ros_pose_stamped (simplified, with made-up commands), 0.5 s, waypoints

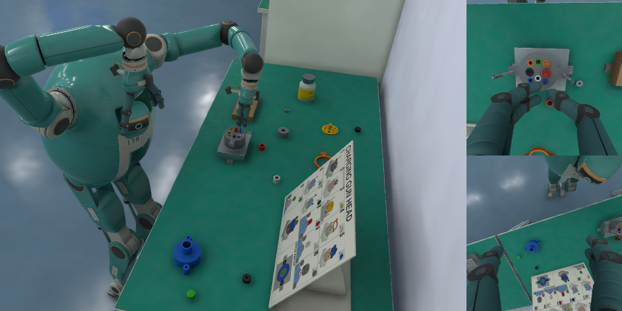R 322 -187 395, 0 0 -100, 0 100 0, 126, tips 0 -75 146, 12 74 147, -12 74 147. L 413 270 127, -5 -10 -99, -24 97 -8, 8, tips 0 13 146, 12 -12 147, -12 -11 146. Base. Camera 968 -936 1067, -34 69 -64, 89 46 3
right_pose: {position: {x: 0.3221, y: -0.1868, z: 0.3950}, orientation: {x: 0.000, y: 1.000, z: 0.000, w: 0.002}}
right_gripper: {position: 0.1261}
right_thumb: {thumb_x: 0.0000, thumb_y: -0.0749, thumb_z: 0.1456}
right_index: {index_x: 0.0115, index_y: 0.0736, index_z: 0.1467}
right_middle: {middle_x: -0.0115, middle_y: 0.0736, middle_z: 0.1467}
left_pose: {position: {x: 0.4129, y: 0.2701, z: 0.1272}, orientation: {x: 0.122, y: -0.991, z: 0.047, w: 0.032}}
left_gripper: {position: 0.0077}
left_thumb: {thumb_x: 0.0000, thumb_y: 0.0129, thumb_z: 0.1456}
left_index: {index_x: 0.0115, index_y: -0.0122, index_z: 0.1471}
left_middle: {middle_x: -0.0115, middle_y: -0.0115, middle_z: 0.1465}
base: {forward: 0.0000, left: 0.0000, turn_left: 0.000}

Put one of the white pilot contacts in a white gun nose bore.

right_pose: {position: {x: 0.3220, y: -0.1871, z: 0.3951}, orientation: {x: 0.000, y: 1.000, z: 0.000, w: 0.000}}
left_pose: {position: {x: 0.3726, y: 0.3385, z: 0.1550}, orientation: {x: 0.018, y: -0.998, z: 0.043, w: 0.035}}
left_gripper: {position: 0.0120}
left_thumb: {thumb_x: 0.0000, thumb_y: 0.0149, thumb_z: 0.1456}
left_index: {index_x: 0.0115, index_y: -0.0142, index_z: 0.1471}
left_middle: {middle_x: -0.0115, middle_y: -0.0144, middle_z: 0.1464}
base: {forward: -0.0001, left: 0.0003, turn_left: 0.000}
